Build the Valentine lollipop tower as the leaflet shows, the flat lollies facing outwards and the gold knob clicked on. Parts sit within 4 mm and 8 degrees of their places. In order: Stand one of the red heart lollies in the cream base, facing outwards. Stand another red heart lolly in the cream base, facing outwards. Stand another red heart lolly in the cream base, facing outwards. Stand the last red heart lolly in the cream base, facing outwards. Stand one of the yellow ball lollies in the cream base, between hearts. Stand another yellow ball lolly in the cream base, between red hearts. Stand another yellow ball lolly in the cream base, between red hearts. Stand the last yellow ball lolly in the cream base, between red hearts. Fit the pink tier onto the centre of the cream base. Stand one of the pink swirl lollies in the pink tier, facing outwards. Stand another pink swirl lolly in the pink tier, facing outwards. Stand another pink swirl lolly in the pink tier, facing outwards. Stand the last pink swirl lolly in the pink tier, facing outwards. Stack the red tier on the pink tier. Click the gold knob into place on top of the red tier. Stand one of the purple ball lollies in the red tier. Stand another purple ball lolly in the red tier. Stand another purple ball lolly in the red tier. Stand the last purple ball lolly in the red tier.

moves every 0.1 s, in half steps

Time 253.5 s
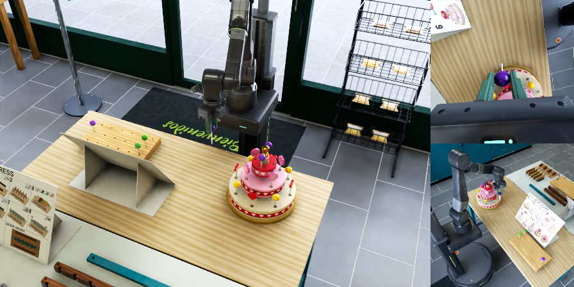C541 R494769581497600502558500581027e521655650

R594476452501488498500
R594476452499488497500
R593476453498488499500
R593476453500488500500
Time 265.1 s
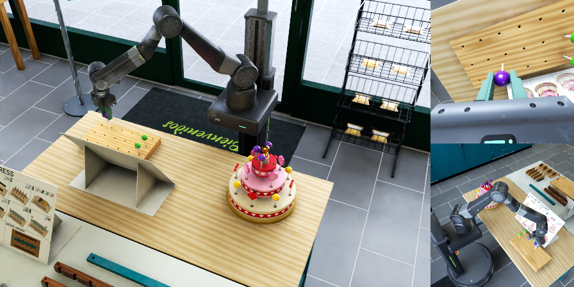C541 R372798641500600500582500443027e451685650

R597466455499522497500
R594466456498520499500
R594464456498520499500
R595464454498522499500
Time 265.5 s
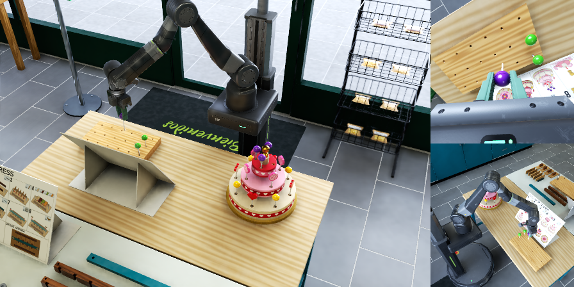C541 R395790630500600500570500429027e466674647

R597464455501522498500
R594464456501520498500
R594466456498520499500
R595466454498520499500
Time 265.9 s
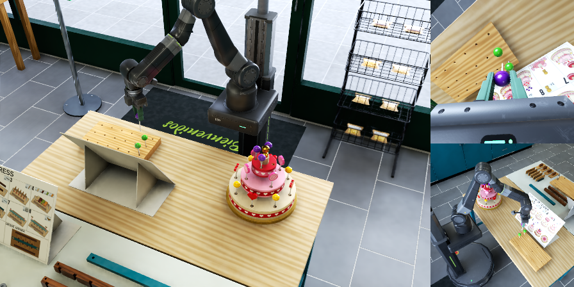C541 R415783620501600500558500418027e481665647

R595464454498520499500
R595464454500520500500
R594466456500522500500
R594466456499522497500
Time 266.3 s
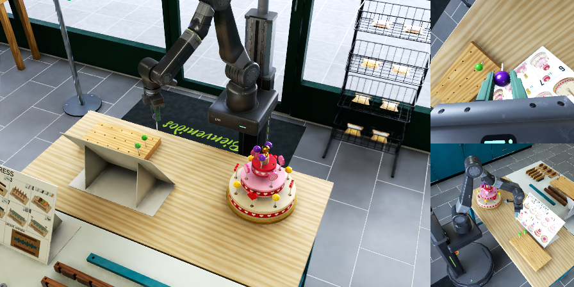C541 R433776611500600500546500411027e497659649

R594464456499520497500
R594464456498520499500
R595466454498518499500
R595466454499518497500
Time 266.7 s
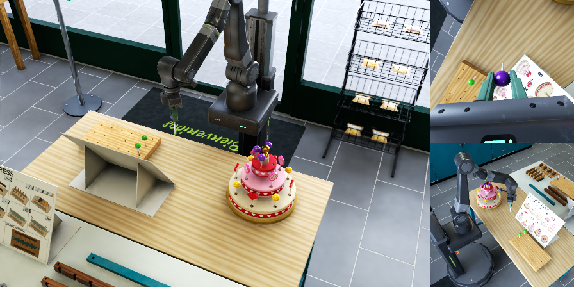C541 R456768600500600499530499405027e509655653

R595466454499518497500
R592464455499518497500
R592464455501518498500
R593466453501520498500
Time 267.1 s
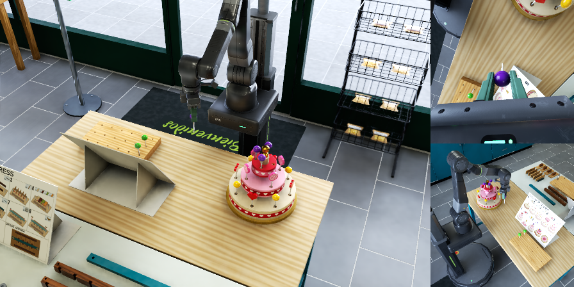C541 R476761590501600500516500401027e517653657

R593466453498520499500
R592464455498518499500
R592464455499518497500
R593466453499518497500
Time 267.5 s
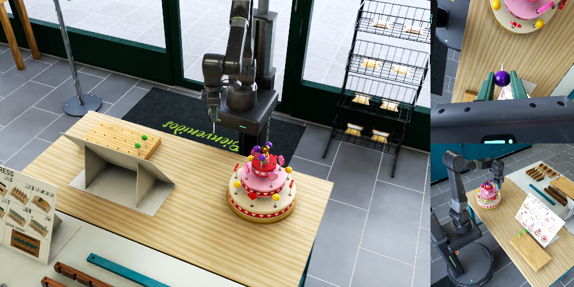C541 R496753580501600499502499400027e522653659

R593466453501518498500
R593466453501518498500
R592466452499518497500
R592466452499518497500
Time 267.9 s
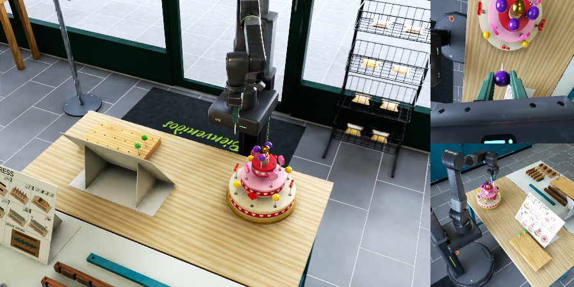C541 R517746570502600500488500401027e526653656

R593464453498518499500
R593470453500518500500
R595478454501518498500
R588502457499518497500
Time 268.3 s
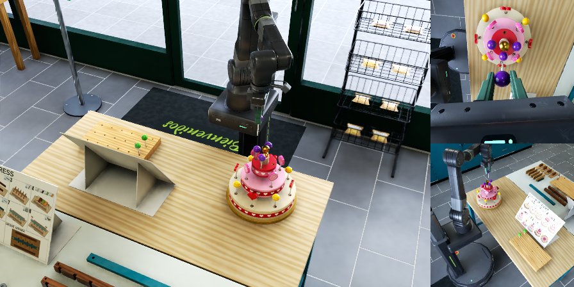C541 R537740560502600500474500403027e532655649

R579534461499520497500
R559564472499518497500
R533584485498518499500
R512580496498514499500
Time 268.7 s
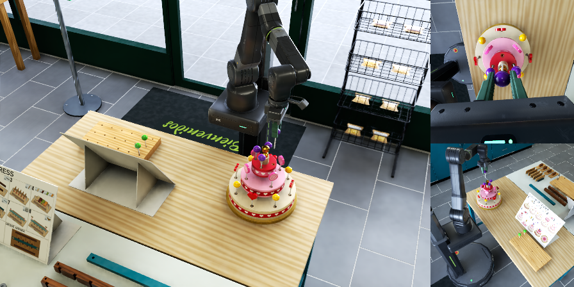C541 R550752553502600499461500408027e538659639

R502560501498508499500
R499534502
R498514503
R498502503500500500500
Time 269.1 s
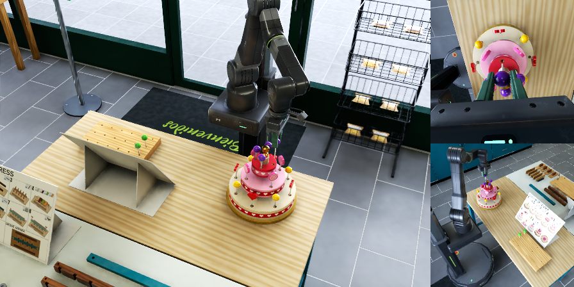C541 R551762553502600499457500409027e539661636

hold
hold
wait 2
R495498504
R493498503
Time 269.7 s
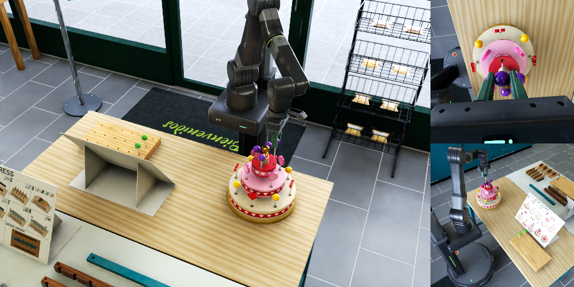C541 R550761553502600499457500410027e539661636

hold
hold
hold
R501512503
R501526503
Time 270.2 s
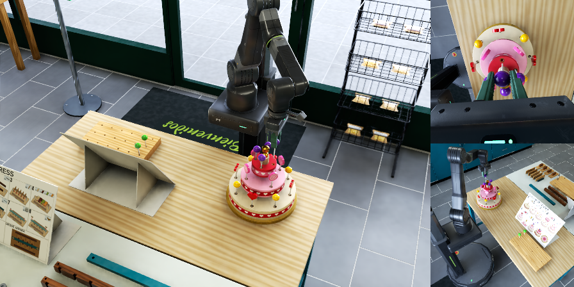C541 R550762553502600499457500410027e539661635

R501530503
R498526503
R498524503500500500500
R498524503
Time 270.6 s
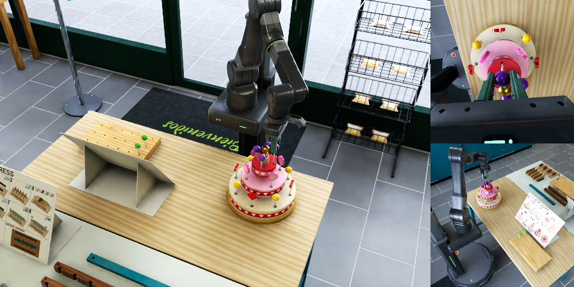C541 R550769553502600499457500410027e540662632

R499524502
R499524502
R498524503
R498522503
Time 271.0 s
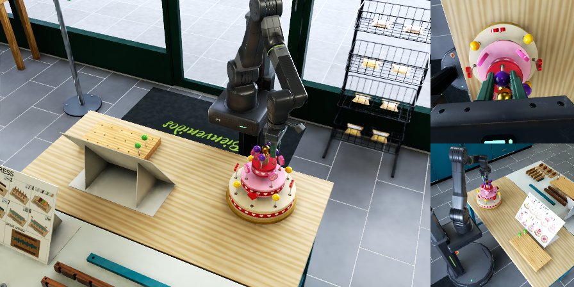C541 R550775553502600499457500410027e541664630

hold
R499502502
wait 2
R498498503500500500513
hold
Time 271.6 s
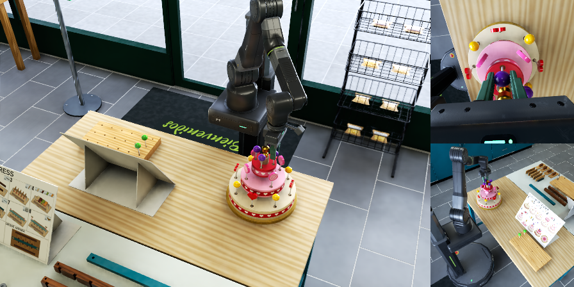C541 R550776553502600499457500410027e541664629

hold
hold
R499490502
R499476502
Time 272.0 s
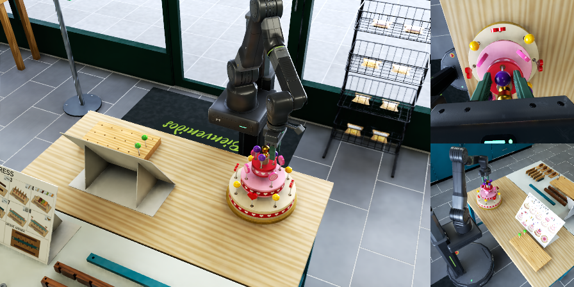C541 R550776553502600499457500410040e541664629

R499462502500500500503
R498448503
R499434506500500500520
R497420512
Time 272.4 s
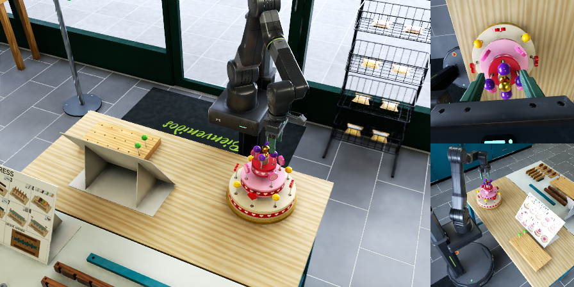C541 R550763554502600499457500410063e539661634

R496412523500500500521
R493408535
R494414545500500500519
R491424553
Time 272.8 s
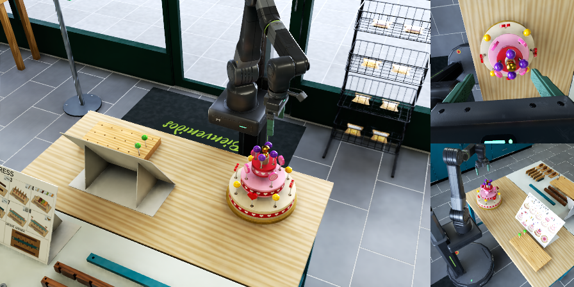C541 R550746560502600499457500410103e535656647

R492440549500500500508
R493458538
R497476521
R498490508
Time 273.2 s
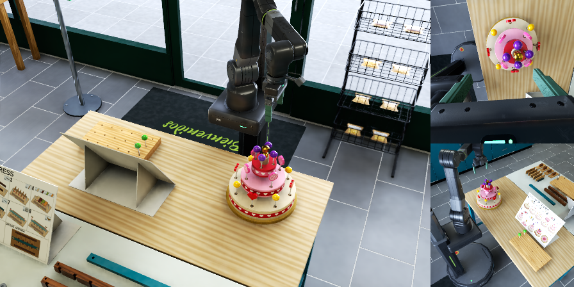C541 R548736568502600499457500410110e532653657

R499498502
hold
hold
hold
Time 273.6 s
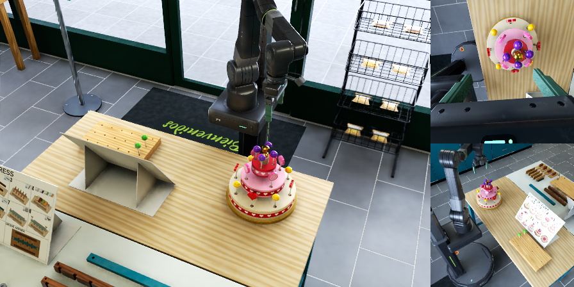C541 R548736568502600499457500410110e532653657

hold
hold
hold
hold
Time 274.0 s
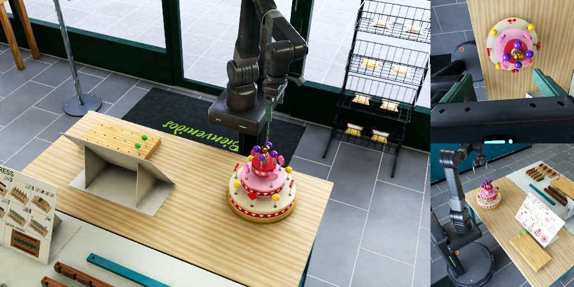C541 R548736568502600499457500410110e532653657

done
